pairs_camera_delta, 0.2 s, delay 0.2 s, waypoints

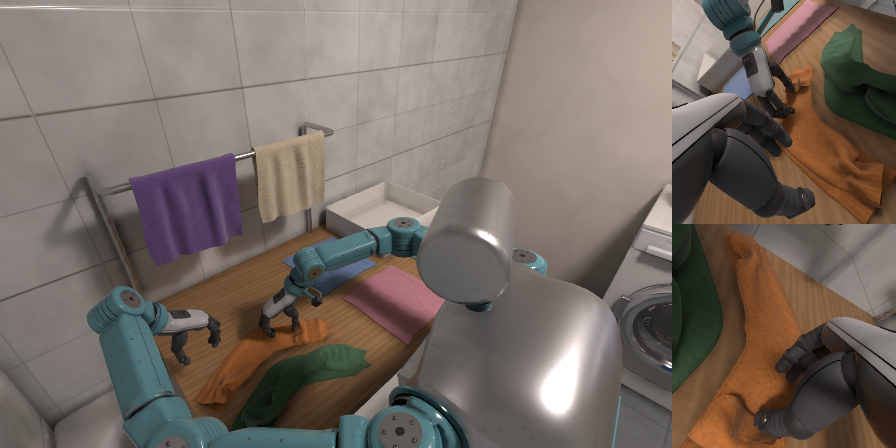R -149 296 933, 10 84 53, -97 19 -13, 45, tips 15 17 124, 21 77 125, 4 77 125. L -308 286 755, 2 86 52, -66 40 -64, 50, tips 15 -14 124, 21 -79 126, 4 -79 125. Base. Camera 762, -1 -86 -51

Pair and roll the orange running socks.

R: position x=+3 y=-15 z=-8 rotation rx=-0.1 ry=+0.1 rz=-0.3 grip=+1 thumb thumb_x=+0 thumb_y=+0 thumb_z=+0 index index_x=+0 index_y=+0 index_z=+0 middle middle_x=+0 middle_y=+0 middle_z=+0 | L: position x=+0 y=+1 z=+0 grip=+1 thumb thumb_x=+0 thumb_y=+0 thumb_z=+0 index index_x=+0 index_y=-1 index_z=-1 middle middle_x=+0 middle_y=+0 middle_z=+0 | base forward=+0 left=+0 turn_left=+0.0
